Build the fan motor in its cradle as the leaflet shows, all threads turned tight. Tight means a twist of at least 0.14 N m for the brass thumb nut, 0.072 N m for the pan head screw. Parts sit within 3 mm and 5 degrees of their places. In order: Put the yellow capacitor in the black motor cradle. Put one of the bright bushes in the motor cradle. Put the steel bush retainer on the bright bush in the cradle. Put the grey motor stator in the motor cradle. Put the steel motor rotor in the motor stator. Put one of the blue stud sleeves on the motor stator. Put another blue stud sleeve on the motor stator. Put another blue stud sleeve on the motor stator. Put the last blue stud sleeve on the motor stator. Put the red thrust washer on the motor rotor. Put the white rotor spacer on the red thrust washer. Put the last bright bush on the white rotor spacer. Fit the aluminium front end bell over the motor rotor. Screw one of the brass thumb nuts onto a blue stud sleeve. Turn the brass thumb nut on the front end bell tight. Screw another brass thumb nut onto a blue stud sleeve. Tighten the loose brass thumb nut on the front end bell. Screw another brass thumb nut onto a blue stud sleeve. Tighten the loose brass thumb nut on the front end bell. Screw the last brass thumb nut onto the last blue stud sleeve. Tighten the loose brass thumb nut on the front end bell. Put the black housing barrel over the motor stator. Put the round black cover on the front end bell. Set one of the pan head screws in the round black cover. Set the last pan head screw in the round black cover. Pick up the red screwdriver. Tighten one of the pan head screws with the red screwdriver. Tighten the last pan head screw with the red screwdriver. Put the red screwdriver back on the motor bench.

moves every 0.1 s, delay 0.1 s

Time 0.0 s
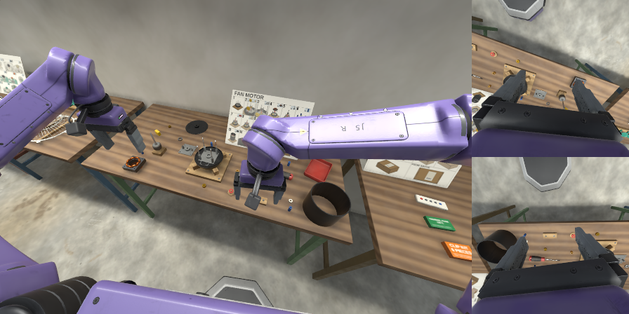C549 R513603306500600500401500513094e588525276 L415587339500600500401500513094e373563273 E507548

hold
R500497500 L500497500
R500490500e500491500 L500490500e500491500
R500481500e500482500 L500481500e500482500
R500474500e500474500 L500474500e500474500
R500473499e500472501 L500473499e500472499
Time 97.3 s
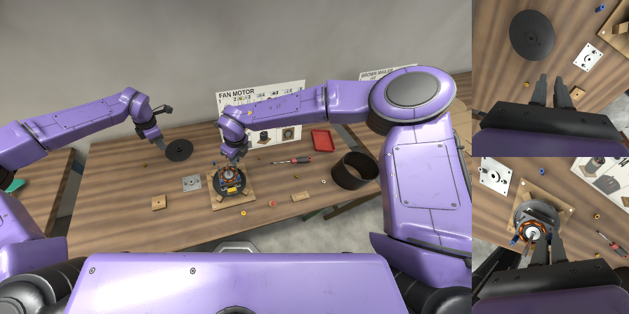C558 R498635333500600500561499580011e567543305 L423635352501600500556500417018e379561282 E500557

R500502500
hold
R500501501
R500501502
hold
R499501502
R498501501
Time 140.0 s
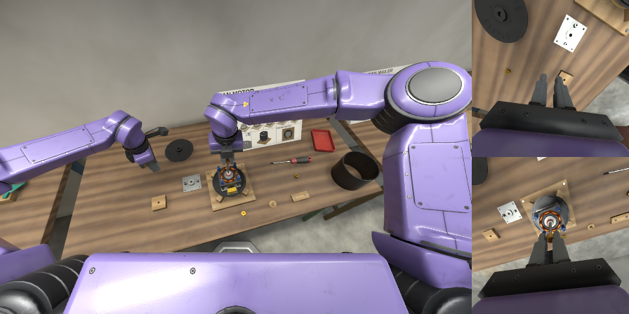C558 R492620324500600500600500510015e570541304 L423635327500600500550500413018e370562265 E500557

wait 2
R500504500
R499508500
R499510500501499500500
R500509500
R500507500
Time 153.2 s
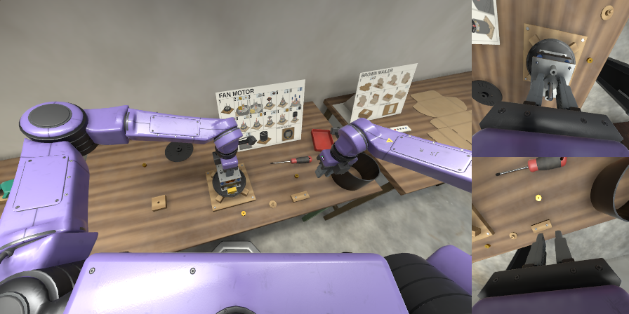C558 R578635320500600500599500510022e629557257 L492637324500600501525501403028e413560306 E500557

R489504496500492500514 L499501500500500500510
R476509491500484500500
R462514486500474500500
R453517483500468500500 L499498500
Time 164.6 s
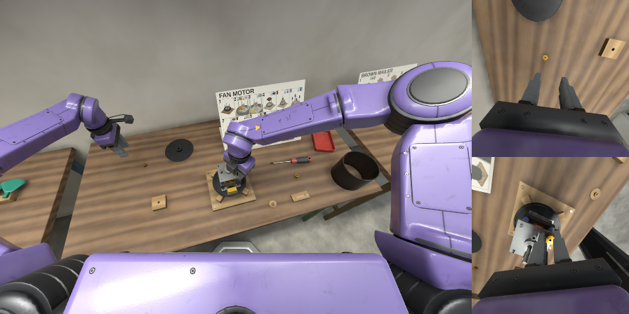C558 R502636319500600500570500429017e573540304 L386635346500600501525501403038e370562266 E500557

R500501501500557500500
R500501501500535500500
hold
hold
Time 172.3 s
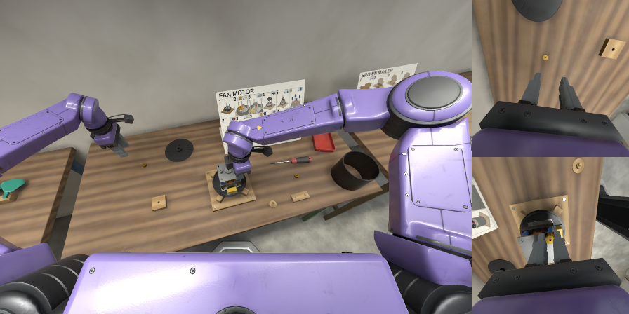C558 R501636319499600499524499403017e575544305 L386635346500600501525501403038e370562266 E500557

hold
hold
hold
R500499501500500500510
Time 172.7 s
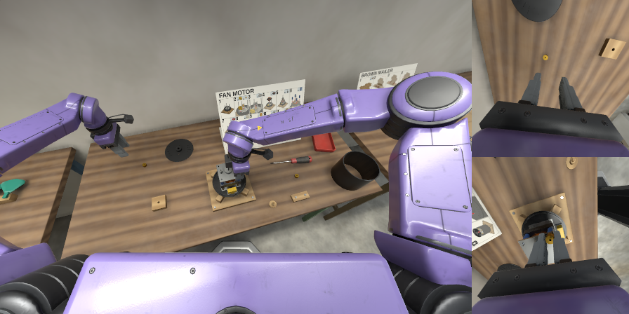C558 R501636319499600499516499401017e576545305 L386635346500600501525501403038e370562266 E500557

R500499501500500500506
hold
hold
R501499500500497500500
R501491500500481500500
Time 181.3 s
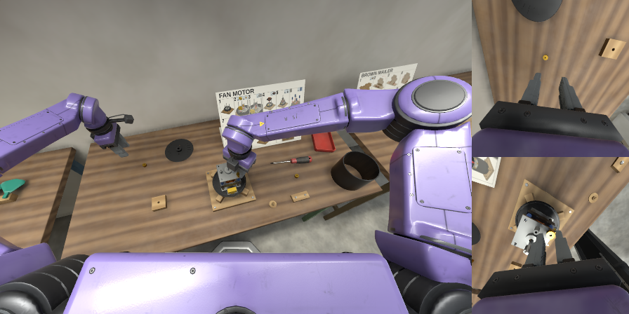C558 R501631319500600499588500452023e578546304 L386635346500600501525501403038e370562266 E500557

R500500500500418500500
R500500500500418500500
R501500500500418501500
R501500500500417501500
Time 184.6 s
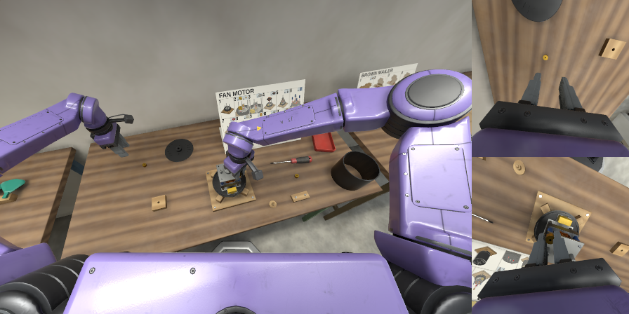C558 R501636319499600500425499434017e575543304 L386635346500600501525501403038e370562266 E500557

R500499500500582499500
R500499500500583499500
R500499500500584500500
R500499500500584500500
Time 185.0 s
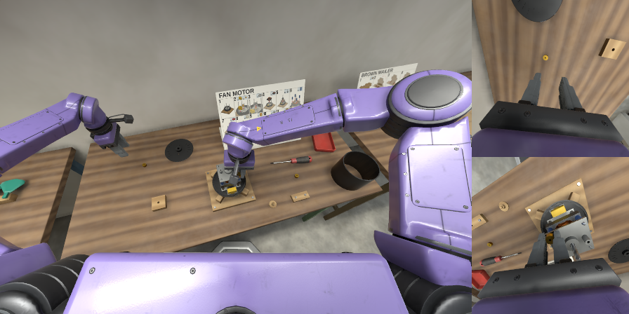C558 R501636319500600500401500511017e575544304 L386635346500600501525501403038e370562266 E500557

R499499500500584500500
R499499500500584500500
R499499500500584500500
R499499501500584500500
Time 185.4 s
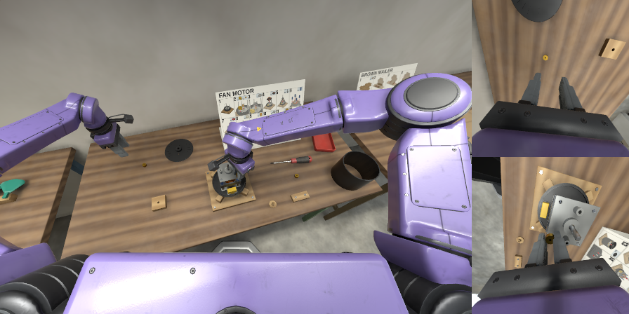C558 R502636319500600500445500584017e576545305 L386635346500600501525501403038e370562266 E500557

R499499501500584500500
R499499501500584500500e501503501
R499499501500584500500
R499499501500584500500
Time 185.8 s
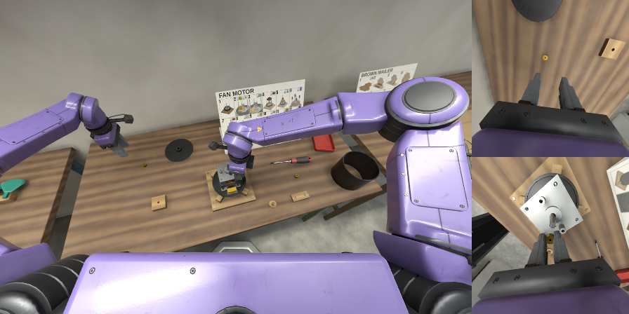C558 R502636319500600500530500595017e577547305 L386635346500600501525501403038e370562266 E500557

R499499502500584500500
R499499502500584500500
R499499502500584499500
R499499502500584499500
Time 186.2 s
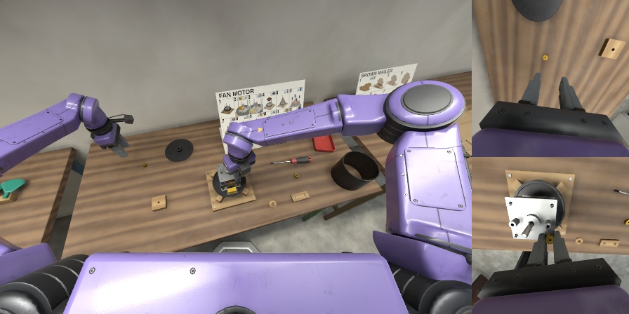C558 R502637319500600499593500538017e578549306 L386635346500600501525501403038e370562266 E500557

R499499502500584499500
R500499502500584499500
R500499502501584499500
R500499502501584499500
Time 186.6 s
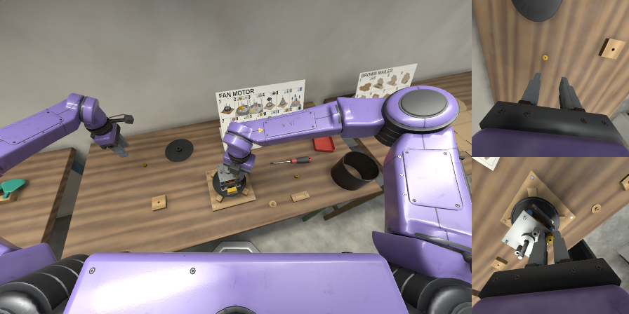C558 R501637319500600499588500453017e579552306 L386635346500600501525501403038e370562266 E500557

R500499502500584499500
R500499502500581500500
R501499502500569500500
R501499501500554500500
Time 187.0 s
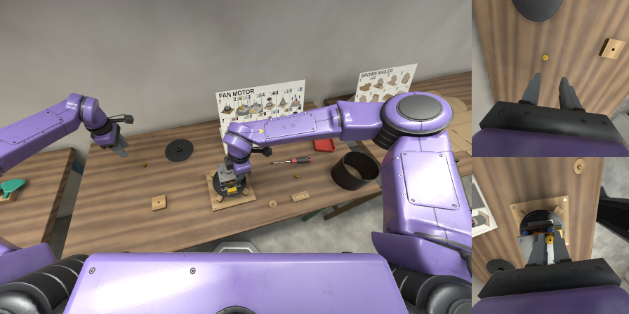C558 R501637319500600499520499402017e580555306 L386635346500600501525501403038e370562266 E500557

R500499501500542500500e503513501
R500499500500536500500e511547501
R500499501500533500500e514579497
R501499501500525500500e512576495 Le500503500
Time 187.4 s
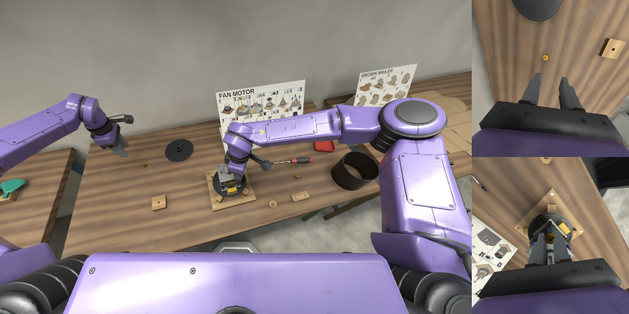C558 R501637319500600500468500405017e582560307 L386636346500600501525501403038e370562266 E500557

R501499501500516501500
R501500501
hold
hold
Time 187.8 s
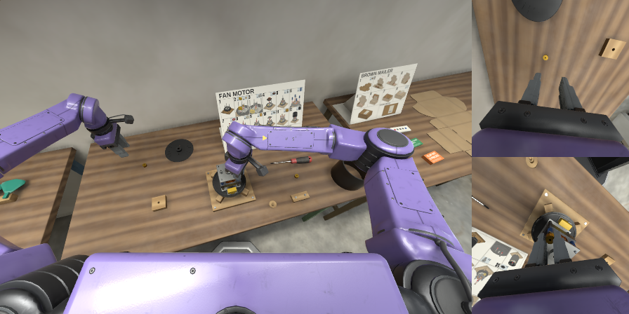C558 R501637319500600500449500414017e584578306 L386636346500600501525501403038e370563266 E500557

hold
R501500501500500500510
R501500501500500500506
hold
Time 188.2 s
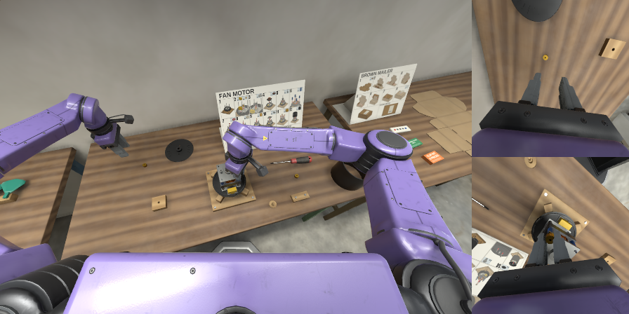C558 R501637320499600500448500415026e585579306 L386636346500600501525501403038e370563266 E500557

hold
R500499499500499500500 L500501500500499500497
R500491499500494500500 L500510501500494500497
R500482499500485500500 L500522503500488500500
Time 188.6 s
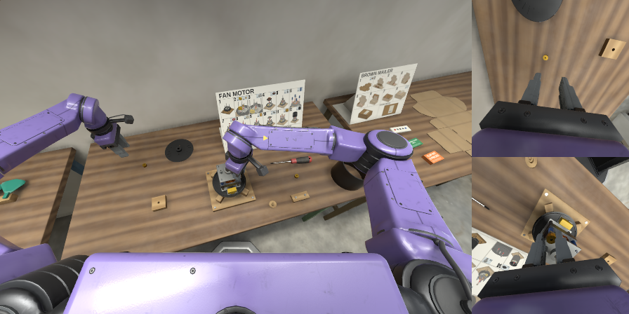C558 R501637320499600500448500415023e584579305 L386636346500600501525501403035e370563266 E500557

R500482500500465500500 L500534506499482500500
R500487500500445500500 L500542507500478499500
R500495500500429500500 L500546508500476499500
R500498500500421500500 L501548508500475499500
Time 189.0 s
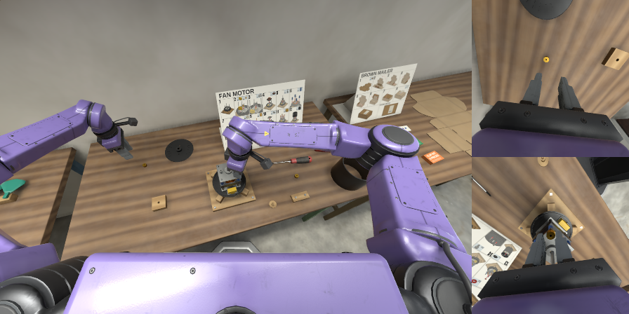C558 R501632320499600500474500403023e585575306 L386644348500600500540500408035e371564269 E500557

R500499500500418500500 L500548508500475500500
R500499500500417500500 L500548508500475500500
R500499500500416501500 L500545507500477500500
R500500500500416501500 L501540506500479500500
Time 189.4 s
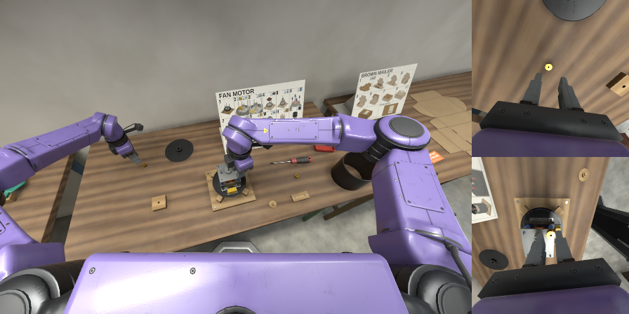C558 R501632319500600500554500416023e584568306 L386659350500600499562499422035e374569275 E500557

R500500500500416500500 L500528504501485500500
R500500500500416500500
R500499500500416500500 L500506501
R500499499500416500500e498486499
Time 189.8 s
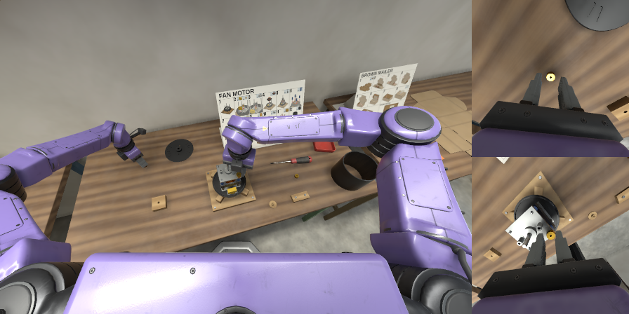C558 R501632319500600499599500489023e583562306 L386669352501600499576499435035e377573279 E500557

R500499499500416501500
R500500499500416501500
R500500500500416501500
R500500500500416500500
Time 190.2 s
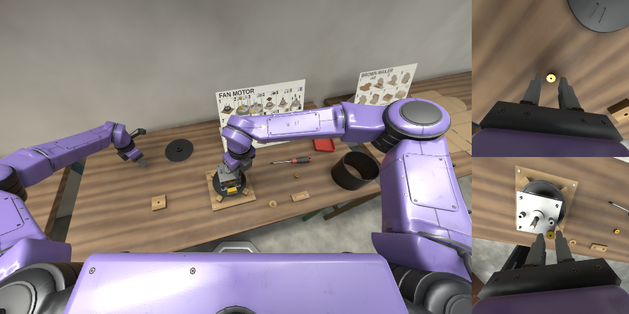C558 R501631319500600500572500570023e582558306 L386669352501600500576499435035e377573279 E500557

R500500500500416500500
R500500500500416500500
R500500500500416501500
R500500500500416501500
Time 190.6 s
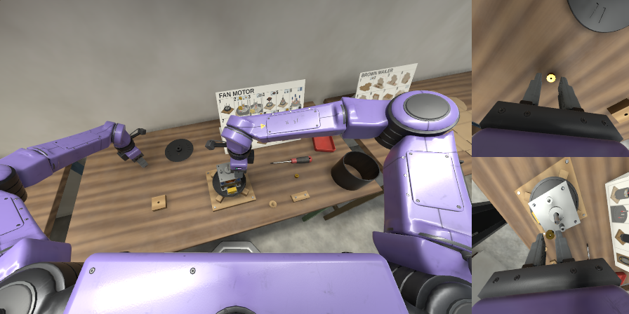C558 R501631319500600500492500600023e581553306 L386669352501600500576499435035e377573279 E500557

R500499500500416501500
R500500500500417500500
R500508500500424500500
R500517500500434500500
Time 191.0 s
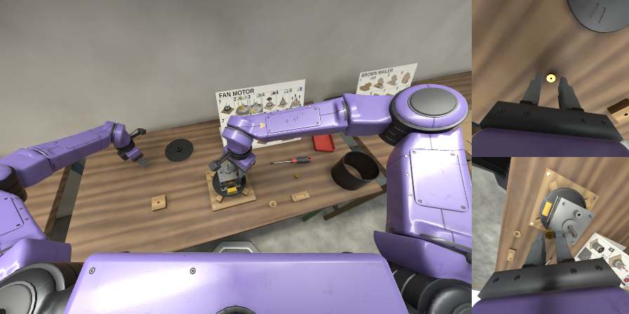C558 R501631319500600500418500557023e580550305 L386669352501600500576500435035e377573279 E500557

R500518500500454500500
hold
hold
hold
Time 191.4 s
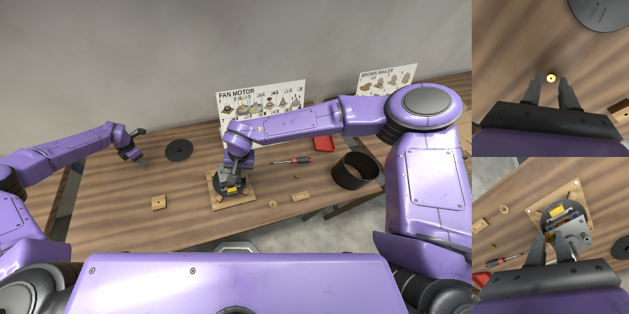C558 R501636319500600500400500503023e578550306 L386669352501600500576499435035e377573279 E500557

hold
hold
R500500500500500500477
hold
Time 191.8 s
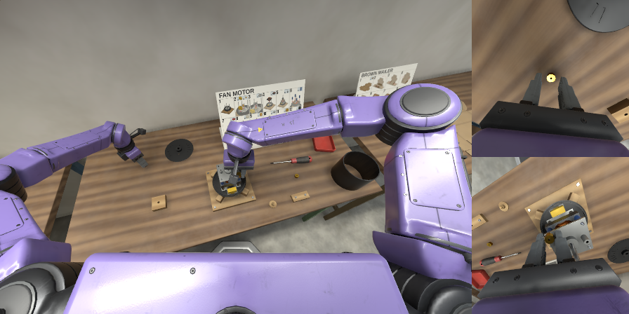C558 R501636320500600500400500500023e578550306 L386669352501600500576499435035e377573279 E500557

hold
R499500500
R499500500500502501500 L500501500
R499500500500520501500 L500507499
R499500500500543500500e505508501 L501515498500500501500
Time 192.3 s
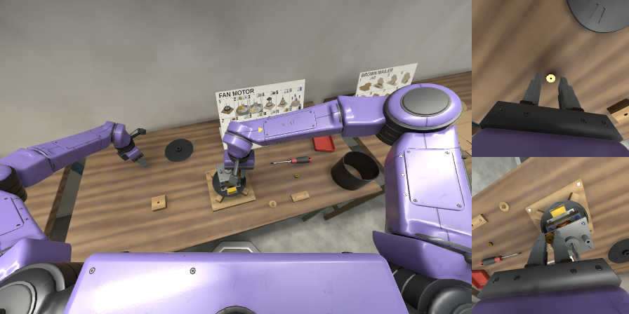C558 R501636319500600500400500501018e578550306 L386669352501600500576500435035e377573279 E500557

R499500500500562500500 L501517498
R499500500500572500500 L500515498
R499500500500576500500 L500509499
R498500500500577500500
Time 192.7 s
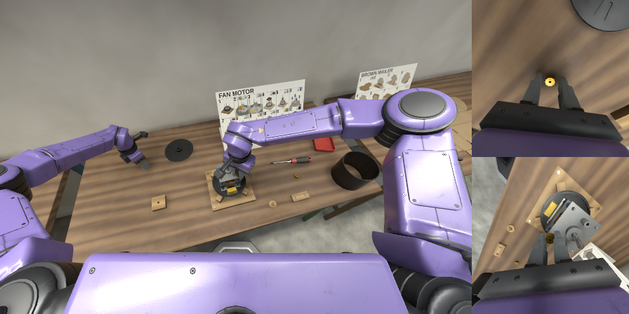C558 R501636319500600500418500557018e579553306 L386674351500600500576500435035e378575280 E500557

R498500500500578500500
R498500500500578500500
R498500501501578500500
R499500501501578500500
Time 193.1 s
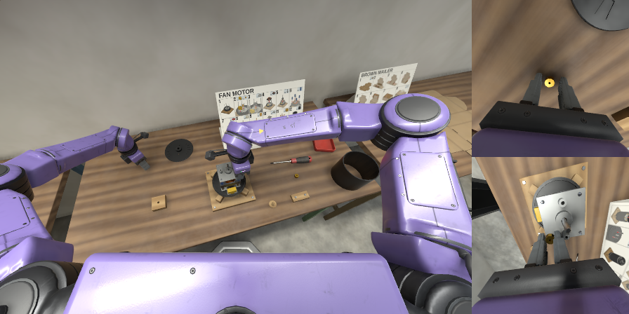C558 R501636319500600500485500599017e580556306 L387674351500600500576500435035e378575280 E500557

R499500501501578500500
R499500501501578500500e505518501
R499500501501578500500
R499500501501576500500
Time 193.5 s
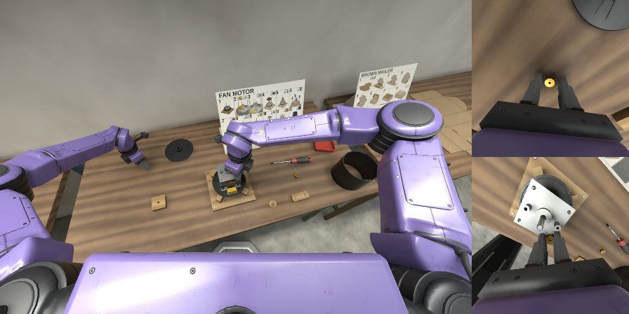C558 R501636319501600500561500579017e581560307 L387674351500600500576500435035e378575280 E500557

R499500501500558500500
R499500501500536501500
hold
hold
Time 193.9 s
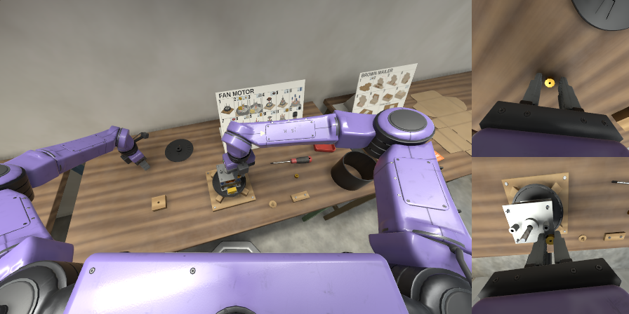C558 R501636320500600500594500534018e582564307 L387675351500600500576500435035e378575280 E500557

R500500499500503500500
hold
hold
R500500499500523500500
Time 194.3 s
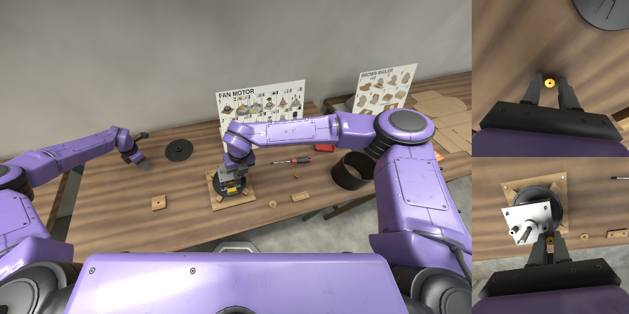C558 R501636320500600500595500530018e582565307 L387675351500600500576500435035e378575280 E500557

R500500499500544500500 L500500500
R500500499500563500500
R499500500500571500500
R499500500500574500500
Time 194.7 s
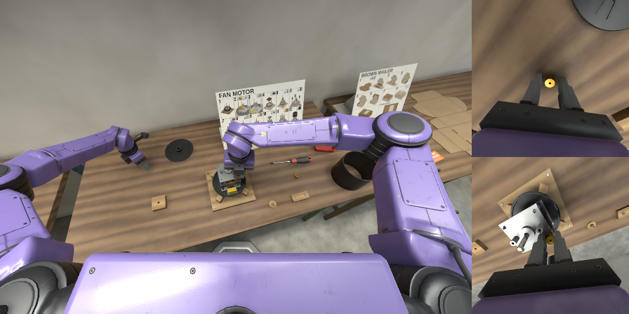C558 R501636319500600500599500488018e583566307 L387675351500600500576500435035e378575281 E500557

R499500500500571500500
R499500500500554500500
hold
hold
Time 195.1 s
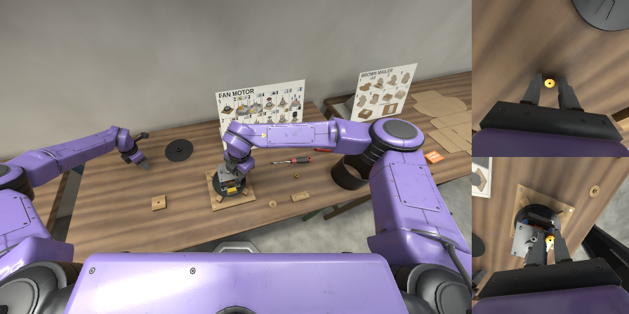C558 R501636319500600500570500428018e583571307 L387675351500600500576500435035e378575281 E500557

hold
hold
hold
R500500501500500500510 L500500500500500500465
R500500501500500500505
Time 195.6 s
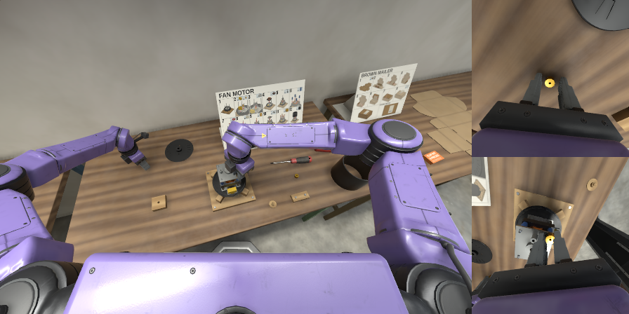C558 R501636319500600500564500423018e583572307 L387675351500600500576500435035e378575281 E500557

hold
hold
R500498500 L500498500
R500487500 L502487499500498500500
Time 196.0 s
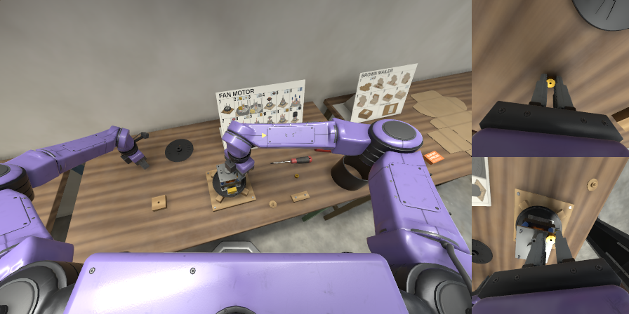C558 R501636319500600500564500423023e584572306 L387675351500600500576500435017e378575280 E500557

R500473500 L507474497500495500500
R501460500 L519466493500485500500
R505455500500498500500 L532465488500475500500
R515463502500495500500 L545468484500464500500
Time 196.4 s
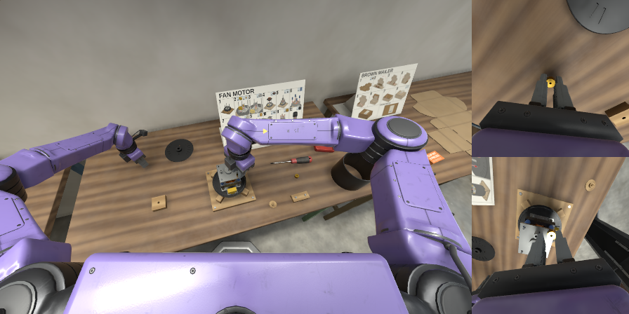C558 R501630319500600500564500423023e584569306 L388669351500600500579500439017e377572278 E500557

R528476505500490500500 L553471481500458500500
R542492509500484500500 L558474480500455499500
R554503512500480500500 L559475479500453499500
R561510513500477500500 L559475478500453499500e500496500
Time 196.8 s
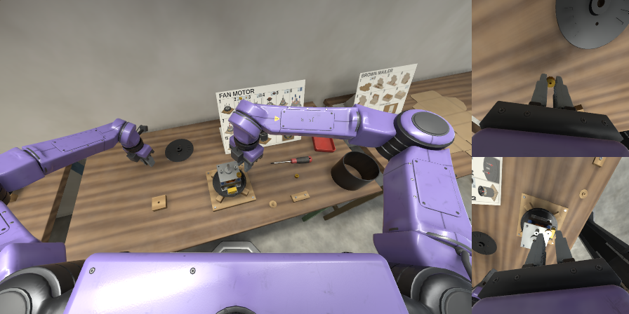C558 R508621321500600500570500429023e590563304 L403660346500600500597501475017e375568275 E500557

R564514513500476500500 L559475478500453500500e501498502
R565515513500475500500 L559475478499453500500
R565515514500475499500 L559475478499452500500
R566515514500475499500 L559475479500452499500
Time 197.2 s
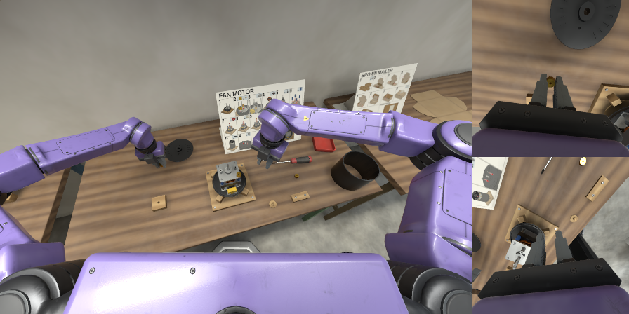C558 R526624325500600500586500448023e605563295 L421652339500600501597500523017e375567275 E500557

R566515514500475499500 L559476478500452499500
R566515514500475500500 L559476478500452499500
R565514514500475500500 L559476478500452500500
R566515513500475500500 L559476478500452500500
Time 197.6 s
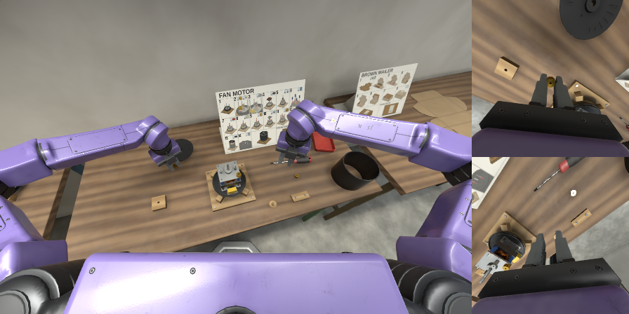C558 R546629329500600500596500472023e616563284 L439645332500600501574500567017e377566280 E500557

R564514513500475499500 L559476479500453500500
R557513512500478499500 L559475478500453499500
R547510510500482499500 L558475478499453499500
R531507506500488499500 L558475478499452499500
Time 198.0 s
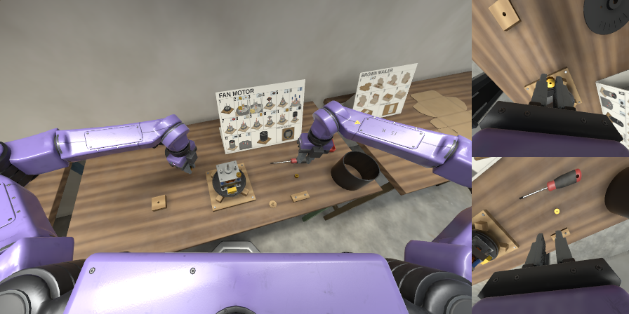C558 R566633333500600500600500498023e623564274 L457637326499600501533499594017e384565288 E500557

L558476478500452499500
L556479479500454499500e536504528
R502500501500499500500 L551484481500458499500e535507525
L539498485500468499500e531513520
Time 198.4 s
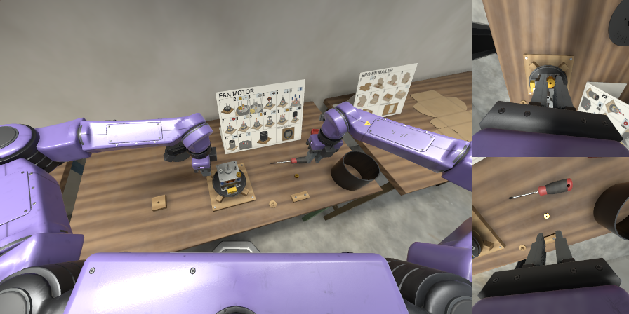C558 R573635335500600500600500508023e625564271 L474630319500600501483499599017e394564297 E500557

R500500500e501503499 L527510490500478500500e522515513
L515514494500488500500e513512508
hold
hold
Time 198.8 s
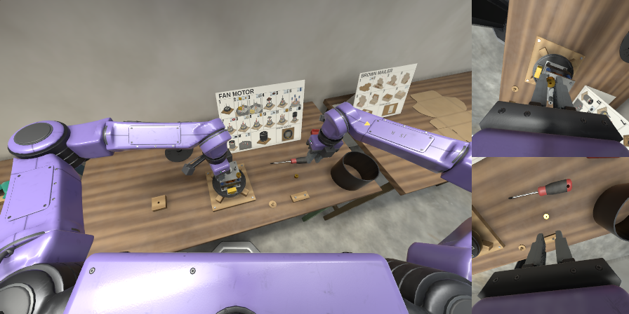C558 R573636335500600500600500509023e625565271 L485631315499600500456499590017e402568302 E500557

hold
hold
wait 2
L500502500499499500500
L501504499
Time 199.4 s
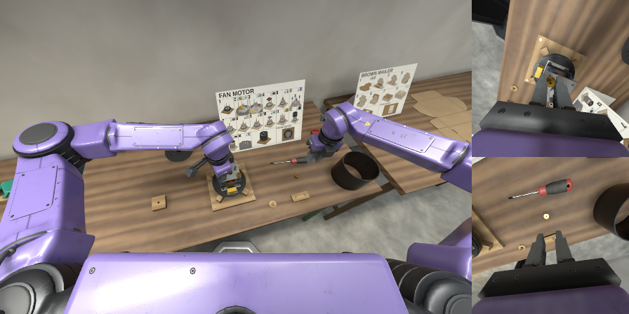C558 R573635335500600500600500509023e625565271 L485632315500600501454499589017e403569302 E500557

L501506499499499499500
L501507499
L500507500
L500507500
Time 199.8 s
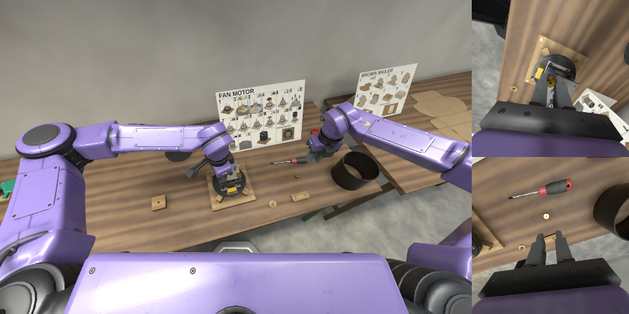C558 R573635335500600500600500509023e625565271 L486633315500600499453501589017e403570302 E500557

L500506500
L500506500
hold
hold
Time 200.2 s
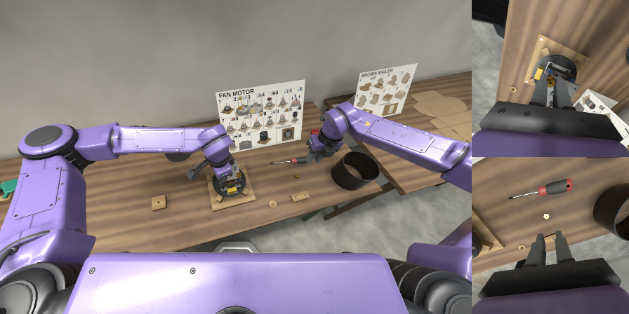C558 R573635335500600500600500509023e625565271 L486635315501600500453501589017e403571302 E500557

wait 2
L500502500
L500503500500504500500
L500503500500523500500
L500502500500546500500
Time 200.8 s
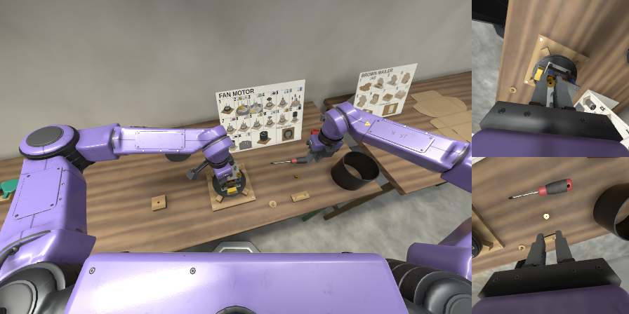C558 R573635335500600500600500509023e625565271 L486636315500600499454501589017e403571302 E500557

L500502500500565500500e501488501
L499502500500575500500
L499502500500578500500
L499502500501580500500
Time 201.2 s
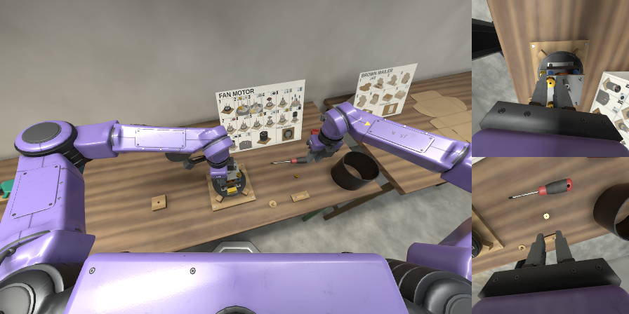C558 R573635335500600500600500509023e625565271 L486636315500600499507501600017e404568303 E500557

L499502501501580500500
L499502501500580500500
L500502501500580500500
L500502501500580500500
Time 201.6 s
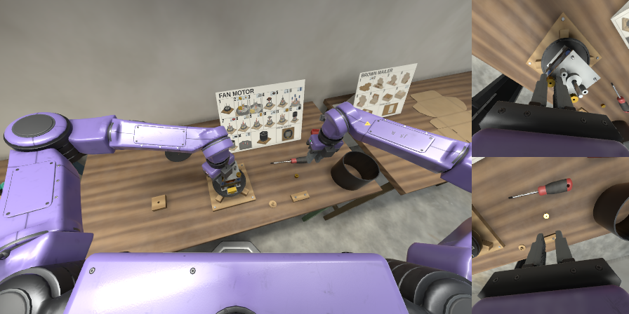C558 R573635335500600500600500509023e625565271 L486636315500600499578500562017e405563303 E500557

L500502501501581500500
L500502501501581500500
L500502501501581500500
L500502501500580500500
